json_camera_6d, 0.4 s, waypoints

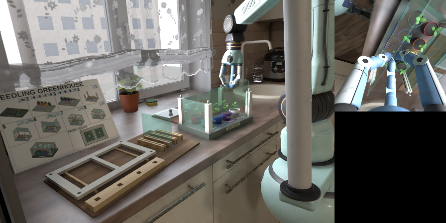R 282 -116 995, 0 97 25, -59 -20 78, 6, tips 0 -6 146, 12 8 146, -10 8 146. Base. Camera 397, -7 -96 -28
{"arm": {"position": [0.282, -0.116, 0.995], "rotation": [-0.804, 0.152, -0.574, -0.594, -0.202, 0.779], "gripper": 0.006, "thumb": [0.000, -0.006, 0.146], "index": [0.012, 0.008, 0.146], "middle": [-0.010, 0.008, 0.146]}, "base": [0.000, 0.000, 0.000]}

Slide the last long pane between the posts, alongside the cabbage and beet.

{"arm": {"position": [0.286, -0.073, 1.008], "rotation": [-0.804, 0.151, -0.575, -0.594, -0.205, 0.778], "gripper": 0.000, "thumb": [0.000, 0.005, 0.140], "index": [0.011, -0.001, 0.144], "middle": [-0.006, -0.003, 0.142]}, "base": [0.000, 0.000, 0.000]}
